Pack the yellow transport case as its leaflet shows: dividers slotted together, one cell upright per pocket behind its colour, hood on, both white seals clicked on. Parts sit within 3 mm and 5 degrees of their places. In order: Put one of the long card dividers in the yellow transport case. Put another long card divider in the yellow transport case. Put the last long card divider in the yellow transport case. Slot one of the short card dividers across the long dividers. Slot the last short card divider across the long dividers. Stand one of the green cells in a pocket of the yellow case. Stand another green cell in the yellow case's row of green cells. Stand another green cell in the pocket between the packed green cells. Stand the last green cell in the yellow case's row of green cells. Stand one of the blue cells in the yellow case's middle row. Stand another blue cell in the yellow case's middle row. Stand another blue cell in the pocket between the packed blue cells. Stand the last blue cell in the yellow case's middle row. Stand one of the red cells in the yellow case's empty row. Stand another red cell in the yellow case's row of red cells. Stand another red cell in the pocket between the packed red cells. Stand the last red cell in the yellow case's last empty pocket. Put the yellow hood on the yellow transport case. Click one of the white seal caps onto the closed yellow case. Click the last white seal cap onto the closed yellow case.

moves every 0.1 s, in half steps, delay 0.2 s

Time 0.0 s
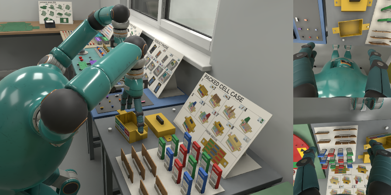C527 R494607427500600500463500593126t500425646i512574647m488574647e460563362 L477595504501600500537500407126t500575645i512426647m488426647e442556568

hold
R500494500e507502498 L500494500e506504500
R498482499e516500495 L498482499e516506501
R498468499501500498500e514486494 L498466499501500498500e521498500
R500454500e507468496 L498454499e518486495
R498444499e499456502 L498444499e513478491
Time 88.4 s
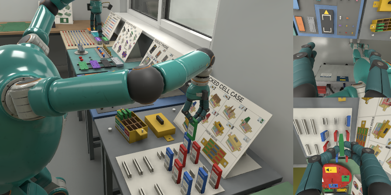C527 R548619448502600499591499542006t500487645i512510646m488510646e501559388 L442569570501600500537500407126t500575645i512426647m488426647e377547587

R425500580502496501500
R426502578500496500500
R425498580500496500500
R425502580
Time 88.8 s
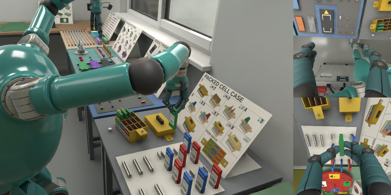C527 R530618467502600500589498545006t500487645i512510646m488510646e502555398 L442569570501600500537500407126t500575645i512426647m488426647e377547587

R428502578502498501500e496490560
R425502580502496501500
R425502580
R426506578500498500500
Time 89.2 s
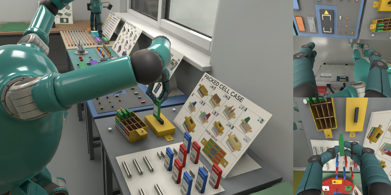C527 R516619483502600500588498547006t500487645i512510646m488510646e502554407 L442569570501600500537500407126t500575645i512426647m488426647e377546587

R428506578501496498500e483496574
R428512576502494499500e480496573
R435516568
R454518549500496500500
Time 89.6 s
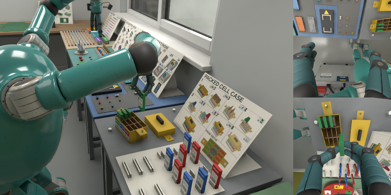C527 R498621502503600501587497550006t500487645i512510646m488510646e498554428 L442569570501600500537500407126t500575645i512426647m488426647e377547587

R472522529500494500500
R490516514
hold
R501500498
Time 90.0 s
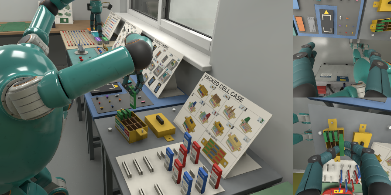C527 R490625510503600501585497552006t500487645i512510646m488510646e496556436 L442569570501600500537500407126t500575645i512426647m488426647e377547587

hold
R500502500
R501514502502502501500
R501528502
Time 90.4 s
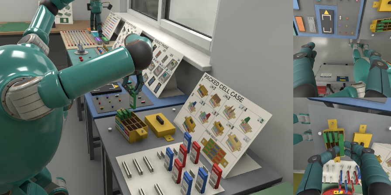C527 R490625510503600501585497552006t500487645i512510646m488510646e496556435 L442569570501600500537500407126t500575645i512426647m488426647e377547587

R502538501
R500540500
R498538499
R500534500
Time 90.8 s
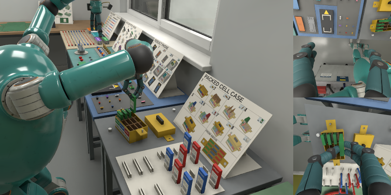C527 R491631510503600502586497552006t500487645i512510646m488510646e497559436 L442569570501600500537500407126t500575645i512426647m488426647e377547587

R499540498e503518503
R499544498e501514502
R499538498
R500526500
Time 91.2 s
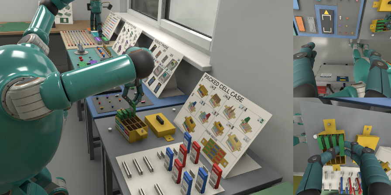C527 R490641510503600502585497552006t500487645i512510646m488510646e497564437 L442569570501600500537500407126t500575645i512426647m488426647e377547587

R500514500
hold
hold
R500502500t500518492i500485493m500486494
